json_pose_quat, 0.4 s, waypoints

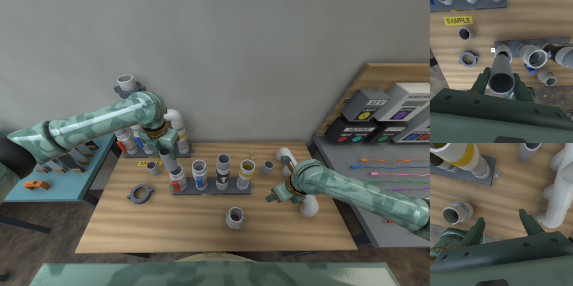R 338 -238 889, 16 8 -98, 42 -91 -1, 75. L 441 172 1005, 0 -1 -100, -27 -96 1, 48. Base. Head 0 50. Camera 117 -1 1456, 64 0 -77, 0 -100 0
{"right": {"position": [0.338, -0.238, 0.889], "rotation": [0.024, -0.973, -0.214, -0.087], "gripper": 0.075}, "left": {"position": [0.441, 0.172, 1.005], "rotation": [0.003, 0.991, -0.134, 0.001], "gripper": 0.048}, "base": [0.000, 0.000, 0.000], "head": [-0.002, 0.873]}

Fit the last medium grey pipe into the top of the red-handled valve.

{"left": {"position": [0.447, 0.163, 0.991], "rotation": [0.004, 0.991, -0.134, 0.004], "gripper": 0.033}}
